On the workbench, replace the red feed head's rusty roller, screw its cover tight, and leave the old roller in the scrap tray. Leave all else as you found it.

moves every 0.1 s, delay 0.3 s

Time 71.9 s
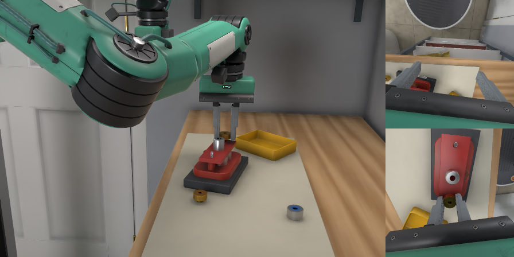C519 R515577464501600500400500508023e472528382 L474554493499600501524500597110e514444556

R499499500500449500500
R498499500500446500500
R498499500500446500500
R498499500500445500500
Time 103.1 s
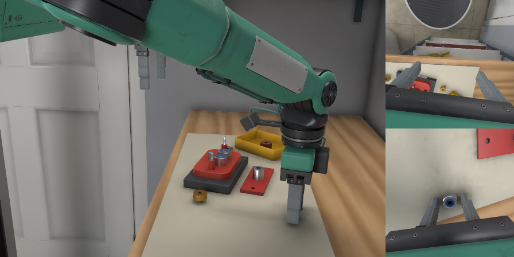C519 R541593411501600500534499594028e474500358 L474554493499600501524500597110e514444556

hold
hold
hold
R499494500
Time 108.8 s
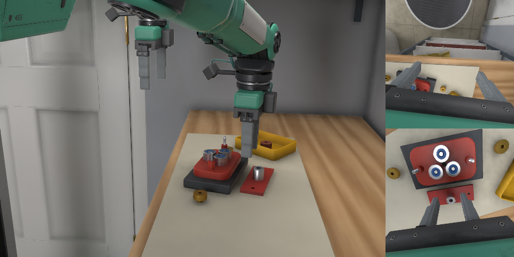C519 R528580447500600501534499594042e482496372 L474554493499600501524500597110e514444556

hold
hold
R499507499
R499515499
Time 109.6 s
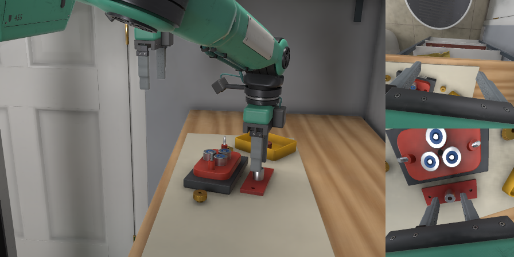C519 R531587446501600500535499594042e482499374 L474554493499600501524500597110e514444556

R499503500
hold
hold
R499499499500500500460
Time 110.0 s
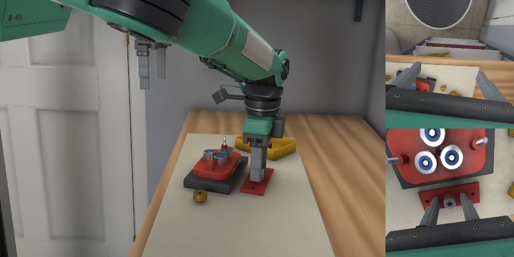C519 R531591446501600500535499594042e482501375 L474554493499600501524500597110e514444556

R499499499500500500460
R499499499500500500469
hold
hold
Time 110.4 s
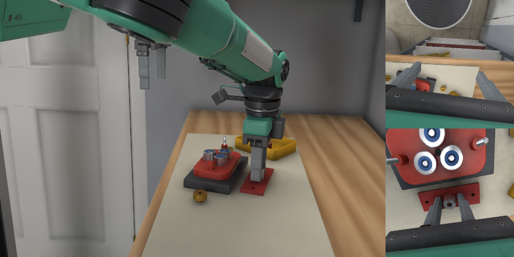C519 R531591446501600500535499594022e482501375 L474554493499600501524500597110e514444556

hold
R499494500
R499488500
R498480500
R496473500
R491465502
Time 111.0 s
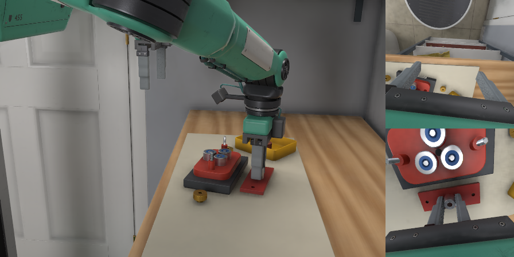C519 R531589446501600500535499594021e482500374 L474554493499600501524500597110e514444556

R484461505
R473466509
R466474512
R465486512
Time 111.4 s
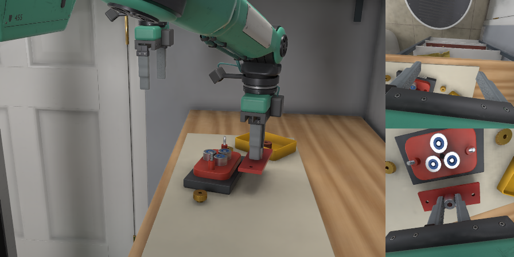C519 R527576447501600500535499594021e482493371 L474554493499600501524500597110e514444556

R469497510e500498499
R477504507e500501500
R485505504
R492504502
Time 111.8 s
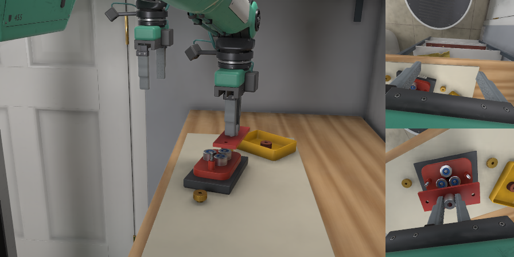C519 R514570452501600500535499594021e482490369 L474554493499600501524500597110e514444556

R497501501501499500500
R499499500
R499498499500500500500
hold
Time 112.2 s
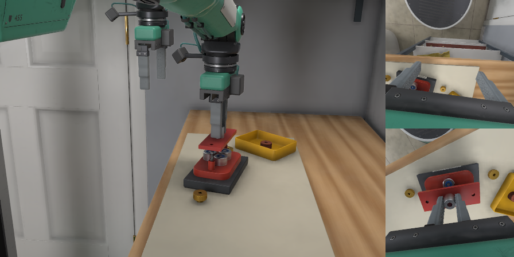C519 R511572454501600501535499594021e482491369 L474554493499600501524500597110e514444556

R499499500
R499501500
R499504499
R499505499
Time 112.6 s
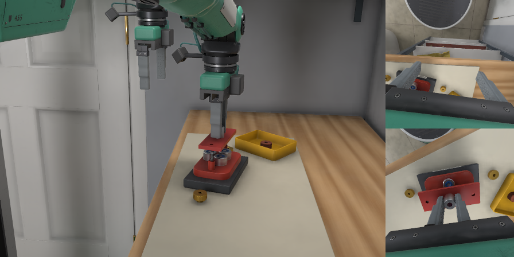C519 R511571454501600501535499594021e482491369 L474554493499600501524500597110e514444556

R499506500
R499507500
R499509500
R499509499
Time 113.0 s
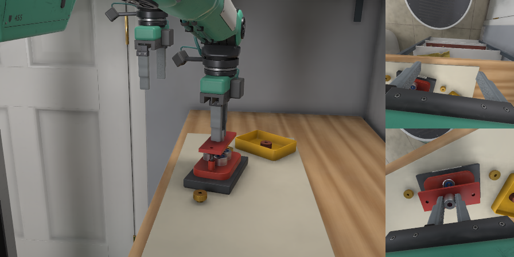C519 R511574454501600501535499594021e482492369 L474554493499600501524500597110e514444556

R499508499
hold
R499501500
hold
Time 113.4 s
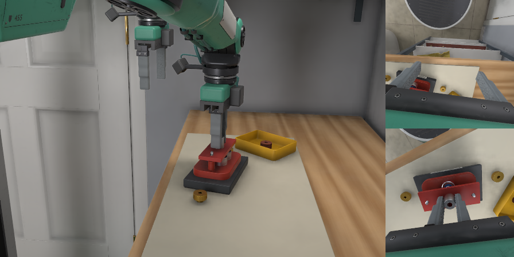C519 R511578453501600501535499594021e481494370 L474554493499600501524500597110e514444556

hold
R498501500500499500520
hold
hold
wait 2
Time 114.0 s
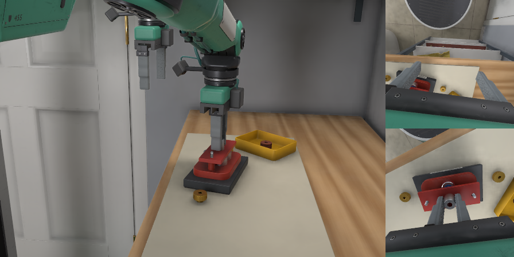C519 R511578453501600500534499594036e481495370 L474554493499600501524500597110e514444556

hold
R499495500
R499490499
R499487499
R499485500
R500478502500495500500
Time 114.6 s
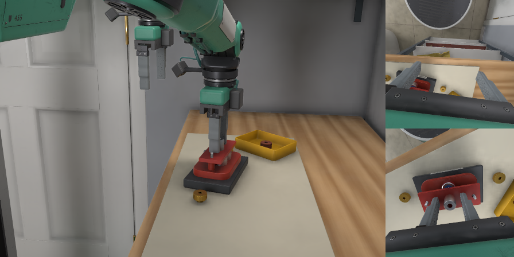C519 R511577454501600501534499594041e482494370 L474554493499600501524500597110e514444556

R501471506500490500500
R504470518500487500500
R506475531500487500500
R509492542500486500500
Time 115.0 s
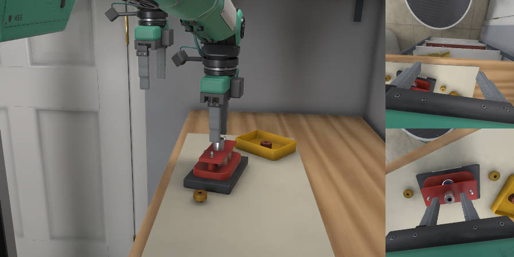C519 R511570454501600501529499596041e482489370 L474554493499600501524500597110e514444556

R510511546500486500500
R509528542500487500500
R508536535500487499500
R506538525500487499500
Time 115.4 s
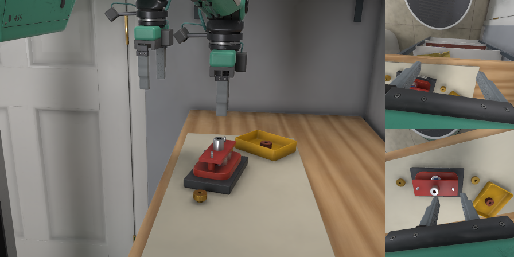C519 R515563468500600501510499599041e488488384 L474554493499600501524500597110e514444556

R503535515500487499500
R501528507501487499500
R500521503501487500500
R499511500500492500500
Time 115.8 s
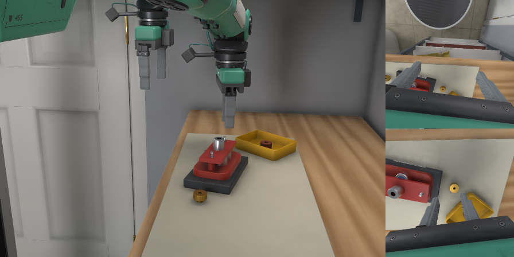C519 R518578481500600500492500600041e489497398 L474554494499600501524500597110e514444556

hold
hold
R499506499
R499513499
